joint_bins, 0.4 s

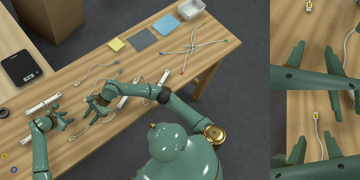R joints 104 -3 -59 72 -116 90 -52, 569 185 94, -9 71 -70, 99 11 -1, 37. L joints 111 58 -76 84 -85 88 -77, 651 255 60, 16 -66 -73, -97 -24 0, 42. Torso joints 97. Camera 53 352 1414, 36 -30 -88, -56 -82 6

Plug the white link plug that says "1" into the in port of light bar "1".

126 92 117 100 106 100 165 87 139 113 116 46 124 182 38 97 128
